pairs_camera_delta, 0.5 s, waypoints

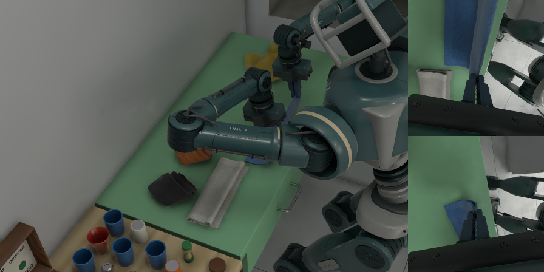R 287 -132 1981, 22 75 62, 86 15 -49, 4. L 190 7 1845, 22 76 61, 86 14 -49, 4. Base. Camera 2174, -8 -72 -68

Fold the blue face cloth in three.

R: position x=+27 y=+17 z=-2 rotation rx=-1.8 ry=+2.4 rz=-2.1 grip=-4 | L: position x=+27 y=+18 z=-2 rotation rx=-1.6 ry=+2.0 rz=-2.2 grip=-4 | base forward=+0 left=+0 turn_left=+0.0
